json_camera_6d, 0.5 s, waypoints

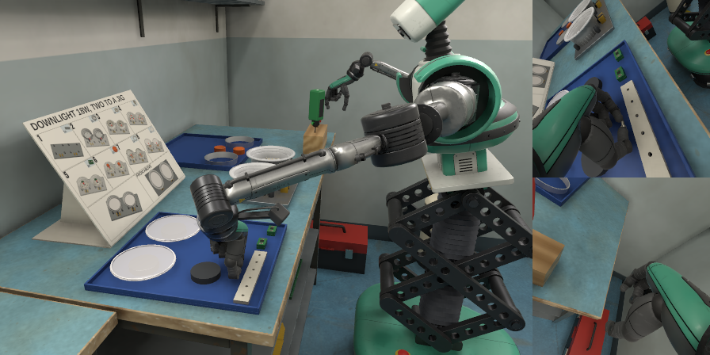R 293 -297 1682, -1 93 37, -92 -16 37, 35, tips 15 13 125, 15 81 125, 6 43 74, -10 40 66, -22 39 59. L -56 180 766, 1 93 36, -10 36 -93, 2, tips 18 -33 106, 18 -57 108, 6 -43 69, -10 -40 61, -21 -40 56. Base. Camera 1229, 0 -93 -36
{"right": {"position": [0.293, -0.297, 1.682], "rotation": [-0.403, 0.338, -0.850, -0.915, -0.155, 0.372], "gripper": 0.035, "thumb": [0.015, 0.013, 0.125], "index": [0.015, 0.081, 0.125], "middle": [0.006, 0.043, 0.074], "ring": [-0.010, 0.040, 0.066], "little": [-0.022, 0.039, 0.059]}, "left": {"position": [-0.056, 0.180, 0.766], "rotation": [0.995, 0.032, -0.099, -0.104, 0.358, -0.928], "gripper": 0.002, "thumb": [0.018, -0.033, 0.106], "index": [0.018, -0.057, 0.108], "middle": [0.006, -0.043, 0.069], "ring": [-0.010, -0.040, 0.061], "little": [-0.021, -0.040, 0.056]}, "base": [0.000, 0.000, 0.000]}

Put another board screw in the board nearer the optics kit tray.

{"right": {"position": [0.293, -0.297, 1.682], "rotation": [-0.403, 0.338, -0.851, -0.915, -0.155, 0.372], "gripper": 0.035, "thumb": [0.015, 0.012, 0.125], "index": [0.015, 0.080, 0.126], "middle": [0.006, 0.044, 0.075], "ring": [-0.010, 0.041, 0.066], "little": [-0.021, 0.039, 0.059]}, "left": {"position": [-0.059, 0.172, 0.786], "rotation": [0.981, 0.064, -0.186, -0.196, 0.352, -0.915], "gripper": 0.000, "thumb": [0.018, -0.036, 0.106], "index": [0.019, -0.054, 0.107], "middle": [0.006, -0.043, 0.069], "ring": [-0.010, -0.040, 0.061], "little": [-0.021, -0.040, 0.056]}, "base": [0.000, 0.000, 0.000]}
